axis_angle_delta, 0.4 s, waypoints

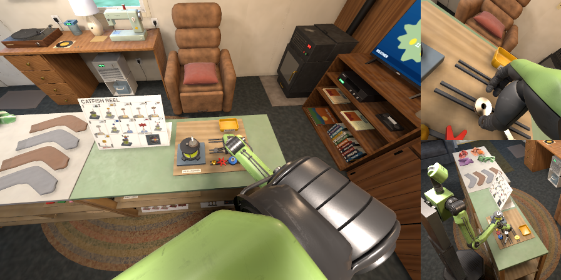R 434 -333 50, 2 -1 -100, 87 -50 3, 46, tips 15 16 124, 24 76 126, 6 77 125, -10 41 60. Base. Head -31 56. Camera 111 -37 759, 48 -29 -83, -51 -86 0

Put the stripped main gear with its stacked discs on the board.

position: 1.4 2.7 13.0; rotation: 0.02 0.07 -1.00 6.2; gripper: 5.8; thumb: 0.0 -0.6 0.0; index: 0.0 0.7 0.0; middle: 0.0 0.6 0.0; ring: 0.0 0.0 0.5
base: 0.0 0.0 0.0
head: 0.1 0.0
